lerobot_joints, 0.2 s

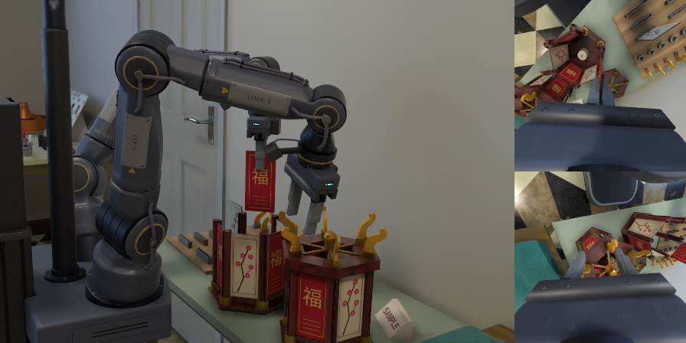R joints -18 -1 -51 93 -3 86 -32, 321 -408 292, 1 30 -96, 1 96 30, 56. L joints -27 38 25 72 -28 89 13, 432 -48 314, 1 0 -100, 65 76 0, 3. Torso joints 447. Base. Camera -312 -1381 642, 47 85 -22, 88 -48 2
{"right_j1.pos": -18.0, "right_j2.pos": -0.9, "right_j3.pos": -50.5, "right_j4.pos": 92.7, "right_j5.pos": -2.9, "right_j6.pos": 85.9, "right_j7.pos": -31.8, "right_grip.pos": 51, "left_j1.pos": -26.9, "left_j2.pos": 37.7, "left_j3.pos": 25.0, "left_j4.pos": 72.3, "left_j5.pos": -28.1, "left_j6.pos": 88.8, "left_j7.pos": 13.0, "left_grip.pos": 3, "t1.pos": 447.1, "forward.pos": 0.0, "left.pos": 0.0, "turn_left.pos": 0.0}

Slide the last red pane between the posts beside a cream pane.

{"right_j1.pos": -18.0, "right_j2.pos": -0.9, "right_j3.pos": -50.5, "right_j4.pos": 92.7, "right_j5.pos": -2.9, "right_j6.pos": 85.9, "right_j7.pos": -31.8, "right_grip.pos": 51, "left_j1.pos": -26.9, "left_j2.pos": 37.9, "left_j3.pos": 24.7, "left_j4.pos": 73.2, "left_j5.pos": -28.3, "left_j6.pos": 88.1, "left_j7.pos": 13.6, "left_grip.pos": 0, "t1.pos": 447.1, "forward.pos": 0.0, "left.pos": -0.1, "turn_left.pos": 0.0}
